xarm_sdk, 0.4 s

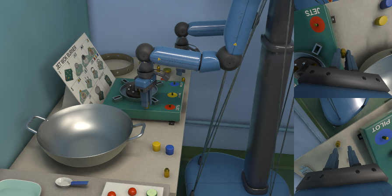R 273 -215 74, 0 1 -100, 48 88 1, 31. L 444 167 112, -1 1 -100, 50 87 0, 18. Base. Camera 409 1467 866, 2 -87 -49, -100 -1 -2
right.set_servo_cartesian([273.4, -214.5, 73.7, 179.7, -0.2, 151.3])
right.set_gripper_position(280)
left.set_servo_cartesian([443.9, 167.4, 112.2, 179.8, -0.5, 150.3])
left.set_gripper_position(163)
base.move(0.0, 0.0, 0.0)

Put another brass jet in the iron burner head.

right.set_servo_cartesian([258.9, -226.9, 55.8, 180.0, 0.1, 151.6])
left.set_servo_cartesian([484.5, 77.7, 132.9, 180.1, 0.0, 149.6])
left.set_gripper_position(0)
base.move(-0.1, 0.0, 0.0)
